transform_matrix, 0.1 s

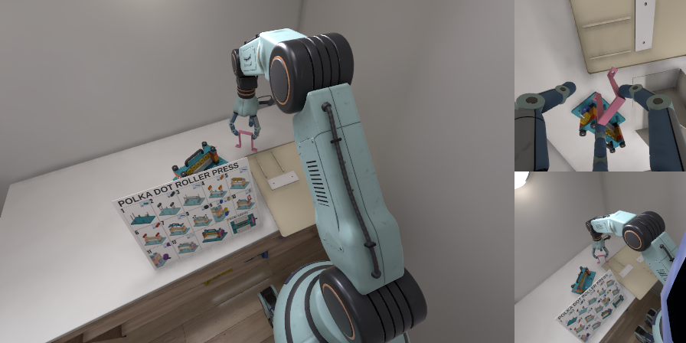R 580 -41 193, -7 6 -100, -73 68 10, 69, tips 0 -49 147, 34 20 148, -34 20 147. Base. Head -26 54. Camera 36 178 732, 53 -25 -81, -44 -90 0
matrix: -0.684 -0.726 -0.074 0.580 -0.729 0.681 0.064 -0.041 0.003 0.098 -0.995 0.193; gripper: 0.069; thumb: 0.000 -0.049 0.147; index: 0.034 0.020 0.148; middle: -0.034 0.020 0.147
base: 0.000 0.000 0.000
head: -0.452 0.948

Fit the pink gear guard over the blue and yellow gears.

matrix: -0.779 -0.624 -0.064 0.624 -0.627 0.775 0.074 0.001 0.003 0.098 -0.995 0.205; gripper: 0.054; index: 0.025 0.019 0.146; middle: -0.026 0.019 0.146
